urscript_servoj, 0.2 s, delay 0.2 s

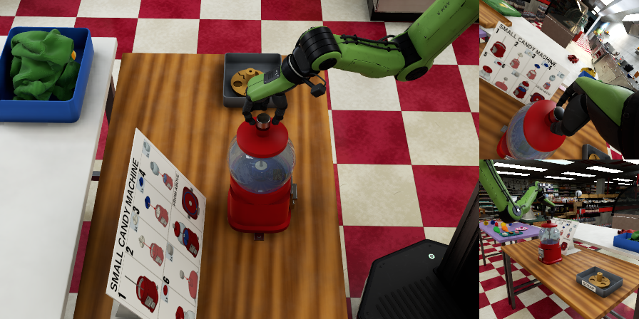R joints 12 17 113 -91 29, 516 -279 325, 0 0 -100, 89 -46 0, 21, tips 13 22 125, 18 71 125, 6 44 69, -10 42 61. Torso joints 897. Base. Camera 991 616 1406, -27 -58 -77, -91 42 1
servoj([0.2021, 0.2980, 1.9692, -1.5956, 0.5047])
rq_move(200)
set_thumb([0.013, 0.022, 0.125])
set_index([0.018, 0.071, 0.125])
set_middle([0.006, 0.044, 0.069])
set_ring([-0.010, 0.042, 0.061])
set_torso([0.897])
set_base([0.000, 0.000, 0.0000])

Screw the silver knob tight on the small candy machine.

servoj([0.2023, 0.2988, 1.9678, -1.5951, 0.5052])
rq_move(245)
set_thumb([0.001, 0.035, 0.125])
set_index([0.030, 0.059, 0.124])
set_middle([0.006, 0.045, 0.068])
